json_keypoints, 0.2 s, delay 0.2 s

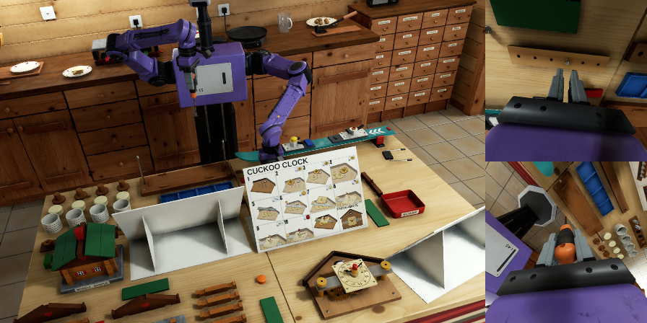R 409 -81 426, -1 0 -100, 93 -38 -1, 33. L 591 196 70, -1 1 -100, 3 -100 -1, 15. Base. Camera 1928 -30 1078, -82 7 -57, 13 99 -6
{"right": {"points": [409.7, -81.1, 546.1, 384.6, -71.3, 426.2, 433.3, -91.2, 425.9]}, "left": {"points": [592.4, 194.4, 189.9, 591.3, 178.3, 69.7, 590.2, 212.9, 70.1]}, "base": [0.0, 0.0, 0.000]}

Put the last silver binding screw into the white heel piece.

{"right": {"points": [409.0, -80.1, 546.6, 398.8, -76.5, 426.7, 417.7, -84.2, 426.6]}, "left": {"points": [592.2, 193.9, 179.0, 592.2, 177.5, 58.8, 592.4, 212.1, 59.1]}, "base": [0.2, 0.0, 0.000]}
